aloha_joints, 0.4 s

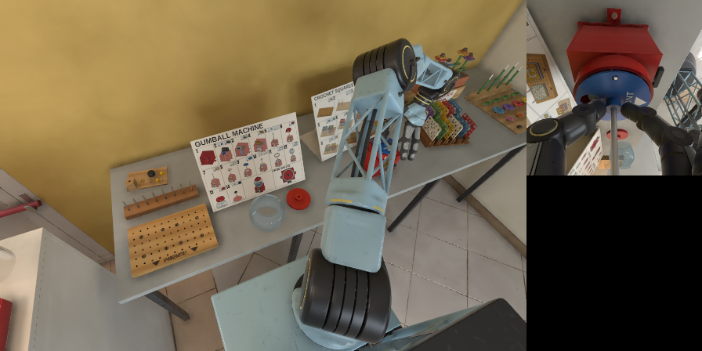R joints 37 67 -42 64 46 89 101, 520 -599 154, -4 43 -90, -100 -1 5, 18, tips 0 -23 176, 30 109 169, 0 19 178, -30 112 168. Torso joints 626. Base. Camera 9 174 920, 56 -23 -80, -38 -93 0
[0.640, 1.167, -0.730, 1.125, 0.796, 1.549, 1.759, 0.12, 0.000, -0.023, 0.176, 0.030, 0.109, 0.169, 0.000, 0.019, 0.178, -0.030, 0.112, 0.168, 0.626, 0.000, 0.000, 0.000]

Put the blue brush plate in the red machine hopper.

[0.638, 1.167, -0.730, 1.128, 0.797, 1.543, 1.759, 0.02, 0.000, -0.019, 0.175, 0.030, 0.109, 0.168, 0.000, 0.014, 0.176, -0.030, 0.115, 0.165, 0.626, 0.000, 0.000, 0.000]
